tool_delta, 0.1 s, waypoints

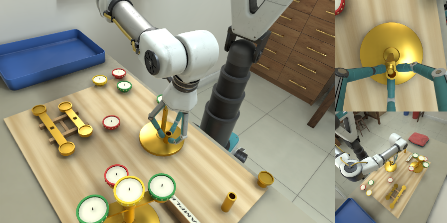R 58 518 469, -7 99 11, 100 7 0, 17, tips 0 -15 199, 15 8 199, -12 7 199. Base. Camera 572, 7 67 74, 99 -11 0

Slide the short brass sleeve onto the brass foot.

R503499478500500500485t500513494i482489492m517491493 B500500500
